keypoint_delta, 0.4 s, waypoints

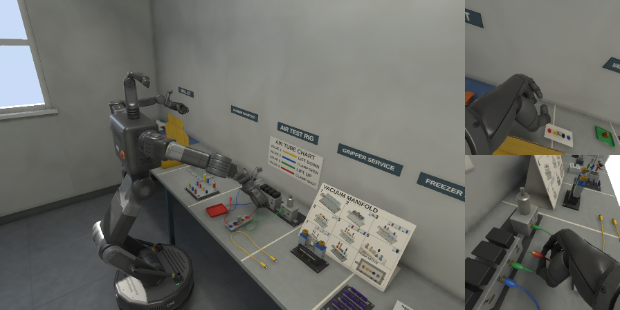R 205 864 1231, 28 88 38, 60 15 -79, 0, tips 17 36 106, 19 56 108, 7 45 63, -10 43 55, -22 42 51. L -334 554 1964, 71 64 -31, -40 1 -92, 7, tips 18 -31 107, 18 -63 108, 6 -43 74, -10 -41 66, -21 -39 60. Base. Camera 924, 1 41 91, 100 -3 0

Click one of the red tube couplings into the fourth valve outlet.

R518524511496501502501502494t504525482i506477481m500501499r500500500l500500500 L500500501498499495502499503t500500500i500500500m500500500r500500500l500500500 B500500500
